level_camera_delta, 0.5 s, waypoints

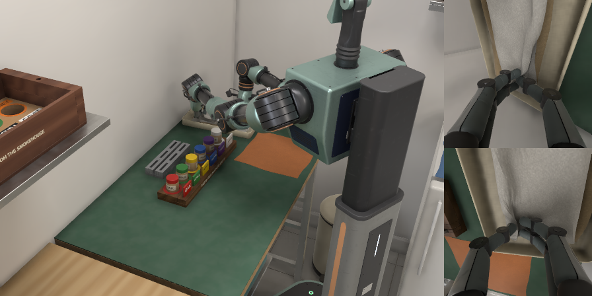R 103 1080 1873, -6 98 -19, 38 20 90, 4, tips 0 -11 146, 12 11 146, -12 10 146. L -65 1057 1931, 11 80 59, -35 59 -73, 0, tips 0 5 146, 12 -3 148, -12 -4 147. Base. Camera 1106, 1 54 84, 100 -2 0

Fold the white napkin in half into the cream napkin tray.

R500502502500500500496t500510500i500491500m500491501 L500500500500501500500t500476486i500519490m500519490 B500500500
